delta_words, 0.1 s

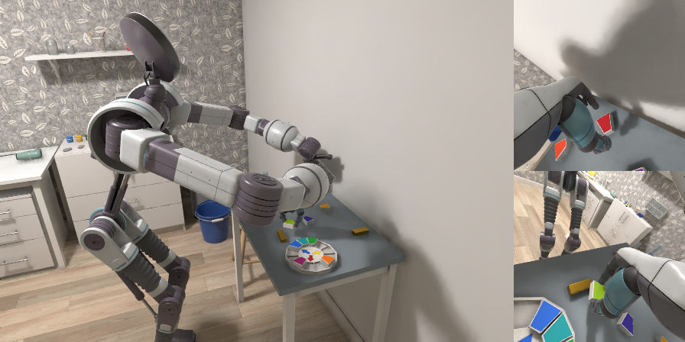R 117 756 1199, 0 100 0, -79 0 62, 21, tips 21 29 153, 22 86 154, 9 56 78. L 280 777 1626, -1 100 0, -23 0 -97, 46, tips 21 -12 153, 21 -104 155, 9 -54 93. Base. Camera 828, -1 40 92, 100 3 0

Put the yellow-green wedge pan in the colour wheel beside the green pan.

R right 21 near 20 cw 18 tipright 1 close 15t501516496i502484496m500500500 L left 1 down 2 tipaway 0 open 1t500501500i500501500m500500500 B500500500
